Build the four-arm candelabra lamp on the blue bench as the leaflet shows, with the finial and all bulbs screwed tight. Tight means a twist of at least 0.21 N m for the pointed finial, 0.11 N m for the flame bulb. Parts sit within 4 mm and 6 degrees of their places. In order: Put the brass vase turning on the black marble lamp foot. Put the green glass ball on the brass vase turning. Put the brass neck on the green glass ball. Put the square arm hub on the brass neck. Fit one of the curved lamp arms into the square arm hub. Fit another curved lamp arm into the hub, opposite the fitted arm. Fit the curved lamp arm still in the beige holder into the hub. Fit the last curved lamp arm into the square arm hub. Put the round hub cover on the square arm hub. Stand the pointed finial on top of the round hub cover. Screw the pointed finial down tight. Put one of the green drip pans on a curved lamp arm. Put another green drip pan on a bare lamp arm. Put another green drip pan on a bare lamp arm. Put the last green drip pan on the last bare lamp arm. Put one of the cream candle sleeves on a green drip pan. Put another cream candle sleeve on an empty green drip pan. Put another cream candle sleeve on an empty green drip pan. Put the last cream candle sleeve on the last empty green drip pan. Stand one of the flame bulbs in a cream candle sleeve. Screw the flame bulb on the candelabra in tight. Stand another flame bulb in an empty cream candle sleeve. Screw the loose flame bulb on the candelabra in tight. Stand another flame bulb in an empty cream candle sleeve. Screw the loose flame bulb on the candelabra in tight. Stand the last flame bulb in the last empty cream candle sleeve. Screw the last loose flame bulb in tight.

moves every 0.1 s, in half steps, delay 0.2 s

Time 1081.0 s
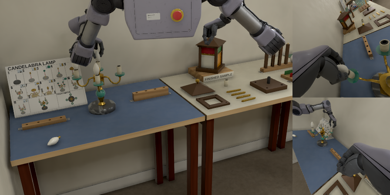C523 R580615686475594478423495564000t515541624i521552625m505549625r488541560l473539555e637599610 L426636723500600500426500433024t518473624i522434625m505434625r488457555l472460551e423608633

hold
L498498502
L498498502500506500500
L498500502500524500500
L498500502500540500500t494481494m500509496
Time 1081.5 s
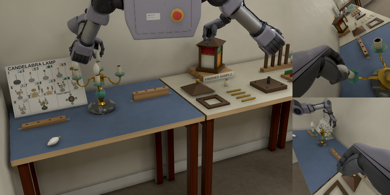C523 R580615686475594478423495564000t515541624i521552625m505549625r488541560l473539555e637599610 L426636723500600500421500438023t518472624i522434625m505434625r488457555l472460551e423607634

L498498502500532500500
Lt492483494
hold
Lt490483494
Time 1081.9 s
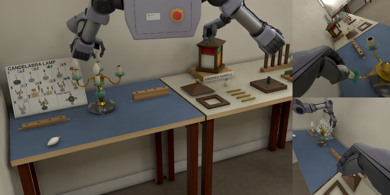C523 R580615686475594478423495564000t515541624i521552625m505549625r488541560l473539555e637599610 L426636723500600500411500454023t519472624i522435625m505433625r488457555l472460551e424604638

L496498502500506500500
L496498502500524500500t490482494m500510496
L496498502500542502500
L498496504502534502500
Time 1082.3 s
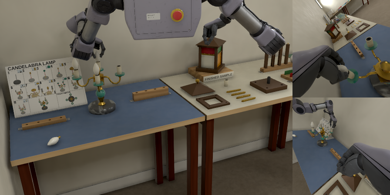C523 R580615686475594478423495564000t515541624i521552625m505549625r488541560l473539555e637599610 L426637722501600500409501459022t517471624i522437625m505432625r488457555l472460551e424603640

L498496506i500506498m500512495
L498496506500504500500i500501499m500513495
Lt494485495
hold
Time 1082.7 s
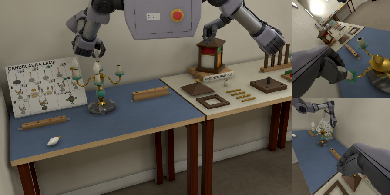C523 R580615686475594478423495564000t515541624i521552625m505549625r488541560l473539555e637599610 L426637722500600500404500473018t515470624i522441623m505432625r488457555l472460551e425601644

Lt495489497i500501501m500509497
Lt498496499i500501500m500503499
Lt500501500i500500499m500499500
Li500499499
Lt498501500i500499500
Lt498501500i500499500m500499500
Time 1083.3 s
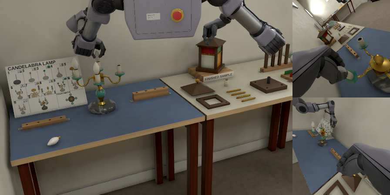C523 R580615686475594478423495564000t515541624i521552625m505549625r488541560l473539555e637599610 L426637722500600500404500473021t517471624i522440623m505431625r488457555l472460551e425601644

Lt498502499i500498500m500497499
Lt498507500i501492501m500493500r500501503l500501502
Lt498508500i501490501m500495500r500501505l500501504
Lt499508500i501489501m500498500r500501506l500501504
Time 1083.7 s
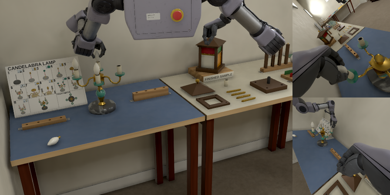C523 R580615686475594478423495564000t515541624i521552625m505549625r488541560l473539555e637599610 L426636722500600500404500474028t516475624i522435624m505428625r488457555l472460551e425601644

Lt500503500i500495501m500501500r500501506l500501505
Lt501500500r500501505l500501504
Lr500501504l500501504
Li500501500l500501502
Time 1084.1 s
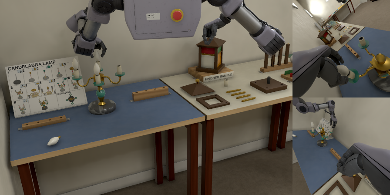C523 R580615686475594478423495564000t515541624i521552625m505549625r488541560l473539555e637599610 L426636723500600500404500473042t514482624i523425625m505425625r489459563l473461557e426601644

Lt500499500
hold
hold
L492456497t500501500i500499500m500499500
L479414490500498500500
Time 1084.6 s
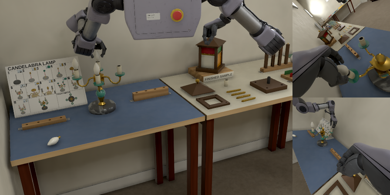C523 R580615686475594478423495564000t515541624i521552625m505549625r488541560l473539555e637599610 L426636723500600500404500473040t515481624i523426626m505426625r489460566l473462559e426601644

L458400473496496498500
L446422452492492497500
L438446429488486495500
L439472414483482493500
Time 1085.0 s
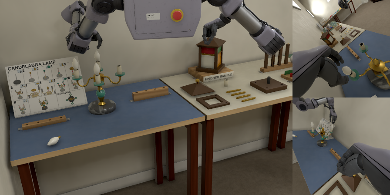C523 R580615686475594478423495564000t515541624i521552625m505549625r488541560l473539555e637599610 L419619717501600498404500470042t515481624i523425626m505425625r489460566l473462559e415595641

L445498406479478490500
L452518401477474488500
L463530407475472488500
L469536414473472488500
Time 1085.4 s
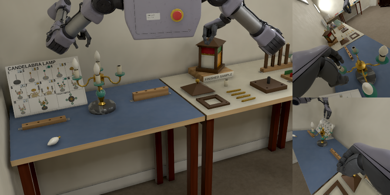C523 R580615686475594478423495564000t515541624i521552625m505549625r488541560l473539555e637599610 L407617698508599485410501456042t515481624i523425626m505425625r489460566l473462559e396589620

L476540424473472488500
L478544425473472490500
L483542431473472490500
L487542437473472490500
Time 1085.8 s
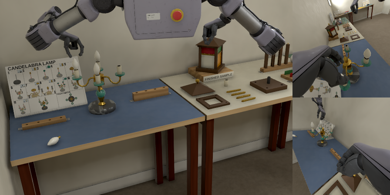C523 R580615686475594478423495564000t515541624i521552625m505549625r488541560l473539555e637599610 L402626679521592468422496437042t515481624i523425626m505425625r489460566l473462559e385577603

L490540443473472490500
L490540447473472492500
L492538448473472492500
L494536450473472492500
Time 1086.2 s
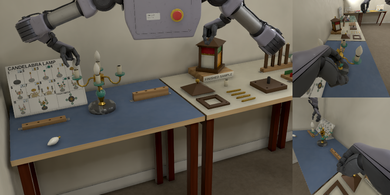C523 R580615686475594478423495564000t515541624i521552625m505549625r488541560l473539555e637599610 L401633668533584458434489425042t515481624i523425626m505425625r489460566l473462559e381568595

L494536454473474492500
L495534456473474492500
L497534458473472492500
L495532458471472494500
